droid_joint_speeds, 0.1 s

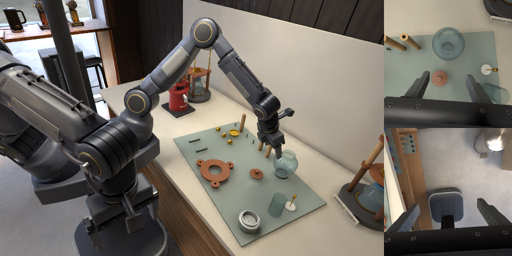R joints -33 38 -14 75 -11 76 25, 511 -57 318, 0 0 -100, 0 -100 0, 110. L joints 40 28 9 90 -53 43 70, 452 558 186, 13 36 -92, 94 -34 0, 69. Torso joints 579. Base. Camera 789 -118 781, -63 50 -60, 59 80 4

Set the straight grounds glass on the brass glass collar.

[0.00, 0.00, 0.00, 0.01, 0.00, 0.00, 0.00, 0.00, -0.51, 0.30, -0.08, -0.07, -0.32, 0.02, 0.44, 0.37, 0.001, 0.000, 0.000, 0.00]
